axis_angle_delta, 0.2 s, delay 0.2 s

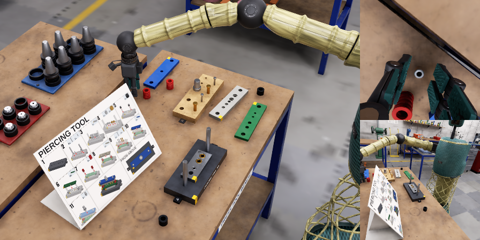R 1020 -330 31, -1 0 -100, -4 -100 0, 39. Base. Camera 651 1275 1387, 8 -73 -68, -99 -10 0

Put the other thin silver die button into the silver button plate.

position: 0.0 0.0 -0.4; rotation: 0.01 -0.95 0.32 0.2
base: 0.0 0.0 0.0
